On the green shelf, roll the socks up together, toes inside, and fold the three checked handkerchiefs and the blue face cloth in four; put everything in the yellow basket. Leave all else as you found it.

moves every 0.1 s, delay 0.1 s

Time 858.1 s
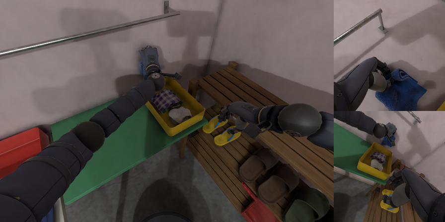C550 R555609328487599509462486591033t515523624i521571625m504571625r488572622l472574610e638565256 L480600422472553580502583445006t515460622i521439625m504439625r487445622l473442609e445594305 E500550

L500509500
L500510500
L500510499
L500508499
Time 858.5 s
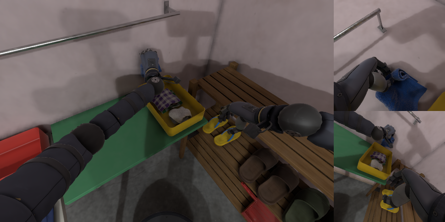C550 R555609328487599509462486591033t515523624i521571625m504571625r488572622l472574610e638565256 L480603422473552581501584446006t515460622i521439625m504439625r487445622l473442609e445595304 E500550

L500506499
hold
hold
hold
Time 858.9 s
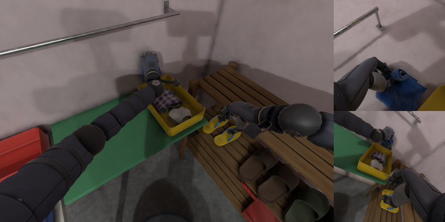C550 R555609328487599509462486591033t515523624i521571625m504571625r488572622l472574610e638565256 L480606421473552581501584446006t515460622i521439625m504439625r487445622l473442609e445596304 E500550

hold
hold
L499499500
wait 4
L500502499499499499500
L501504499498498498500
L502506498497497497500
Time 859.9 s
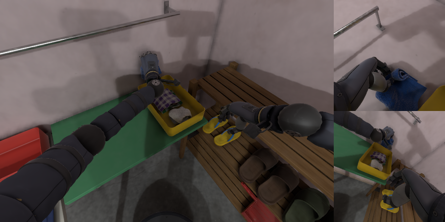C550 R555609328487599509462486591033t515523624i521571625m504571625r488572622l472574610e638565256 L480606421473553580502584445006t515460622i521439625m504439625r487445622l473442609e446596304 E500550

L502507497497496496500
L503508496496496496500
L504508495496496497500e506499500
L504509494497497498500
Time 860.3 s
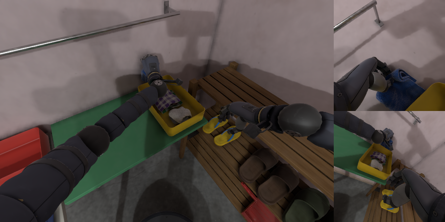C550 R555609328487599509462486591033t515523624i521571625m504571625r488572622l472574610e638565256 L481610420472559576509581441006t515460622i521439625m504439625r487445622l473442609e449597303 E500550

L505509493497497498500
L505509492497497497500
L505508492497497497500
L505509492497497498500
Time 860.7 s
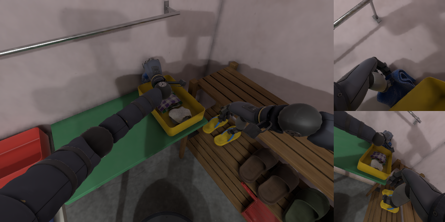C550 R555609328487599509462486591033t515523624i521571625m504571625r488572622l472574610e638565256 L483614417471563572515577438006t515460623i521439625m504439625r487445622l473442609e451597303 E500550

L506508491497497498500e504500499
L507507491497498498500e501499500
L506505491497498498500e501500500
L506506490497498498500e501501499
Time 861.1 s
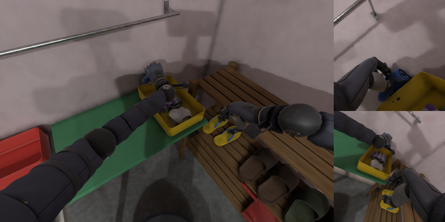C550 R555609328487599509462486591033t515523624i521571625m504571625r488572622l472574610e638565256 L486618413470567568520574436006t515460623i521439625m504439625r487445622l473442609e453598302 E500550

L507505489497498499500e501501499
L507505489498498499500i500508498e501501500
L507505490498498498500e501501500
L507505490497498498500e501500500
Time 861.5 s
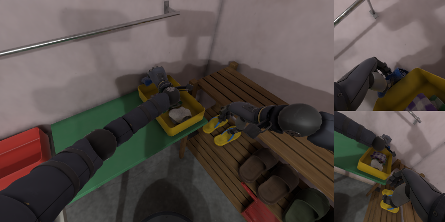C550 R555609328487599509462486591033t515523624i521571625m504571625r488572622l472574610e638565256 L489620408470571564524571433006t515460623i521439625m504439625r487445622l473442609e454599302 E500550

L507504490497499499500i499508498m500505499e501500500
L507503489498499499500t502489496l500501500e500500499
L507503489498499499500r500501500e500500499
L507503489498499499500t502488496i500508498
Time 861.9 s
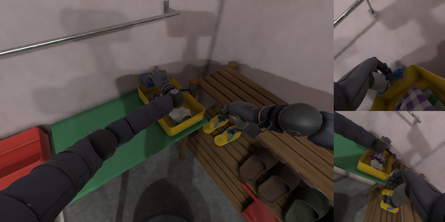C550 R555609328487599509462486591033t515523624i521571625m504571625r488572622l472574610e638565256 L492622404470573561527568432006t515461623i521440625m504440625r487445622l473443609e454599301 E500550

L507502489498499499500i500508497m500505498l500501500e499500500
L507502489r500501500e498498502
L507502489498499500500i499508497e499498501
L507503488497499499500e501499500
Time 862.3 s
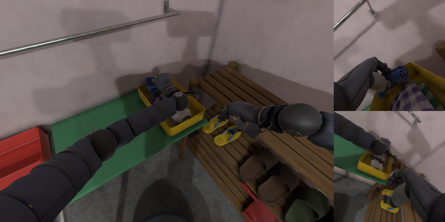C550 R555609328487599509462486591033t515523624i521571625m504571625r488572622l472574610e638565256 L495623399470575559529566430006t515461623i522441625m504441625r487446622l473444609e454599302 E500550

L508502489e500499500
L507503489498500499500e500499500
L506503490498500499500e500499501
L505503491498500499500e500499501
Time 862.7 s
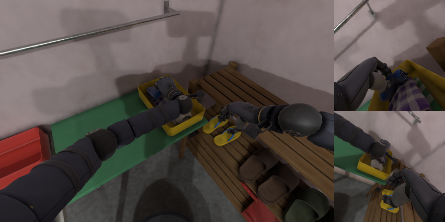C550 R555609328487599509462486591033t515523624i521571625m504571625r488572622l472574610e638565256 L499625394471578556530563428006t515462623i521441625m504441625r487446622l473444609e454598302 E500550

L504502494e500498502
L502501497499500500500
hold
hold
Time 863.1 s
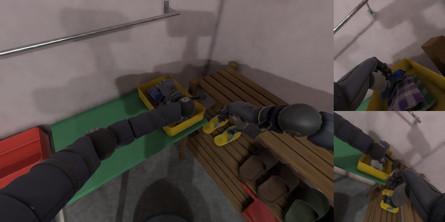C550 R555609328487599509462486591033t515523624i521571625m504571625r488572622l472574610e638565256 L501626391472579555530561427006t515462623i521441625m504441625r487446622l473444609e454598302 E500550

hold
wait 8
L500501499499500499500
L500503499498500499500e498496503
L500505499497500498500e498494504
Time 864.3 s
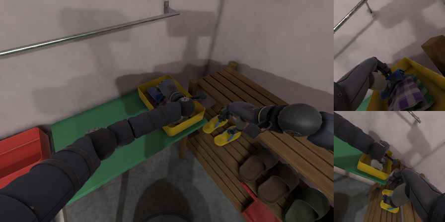C550 R555609328487599509462486591033t515523624i521571625m504571625r488572622l472574610e638565256 L501627390472580553531560426006t515462623i521441625m504441625r487446622l473444609e453598302 E500550

L499505500496500498500e498496503
L499504499495500497500e497498502
L499502499493499496500
L500500500492499496500t502491497i500506498m500503499r500499500l500499500
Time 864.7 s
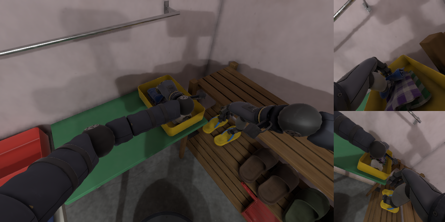C550 R555609328487599509462486591033t515523624i521571625m504571625r488572622l472574610e638565256 L501629390475584548533554423006t515462623i521441625m504441625r487446622l473444609e452596304 E500550

L500499499492500496500t501500500i500501500m500499500r500494500l499494500
L500498499492500495500t500506500i500497500m500497500r500492500l499491500
L500498499492500495500t500507500i500496500m500496500r500492500l500493500
L500499499491500496500t500509500i500493500m500494500r500493500l500493500
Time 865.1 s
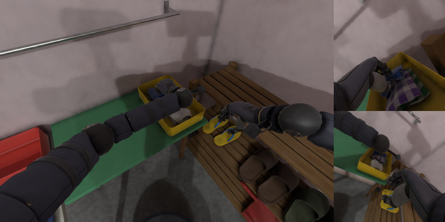C550 R555609328487599509462486591033t515523624i521571625m504571625r488572622l472574610e638565256 L501629389481591537537541417012t515466624i521439625m504439625r487440622l472437609e452595304 E500550

L500499499491500496500i500495500m500496500
L501498499491500495500t500506500i500495500m500495500r500495500l500494500
L501498499490500494500i500496500m500496500r500495500l500495500
L500498499490500495500t500504500i500496500m500495500r500495500l500495500
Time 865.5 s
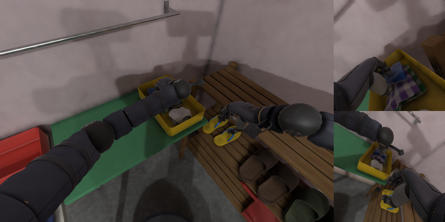C550 R555609328487599509462486591033t515523624i521571625m504571625r488572622l472574610e638565256 L501628388488596524540526412026t515474624i521433625m504433625r487433622l472431609e452593305 E500550

L500498499491500495500t500504500i500496500m500496500r500495500l500496500
L501498498493500496500t501505500i500495500m500495500r500495500l500495500e499492505
L501498497494500497500m500496500r500496500l500496500
L500498498495500498500t500505500i500495500m500495500r500495500l500495500
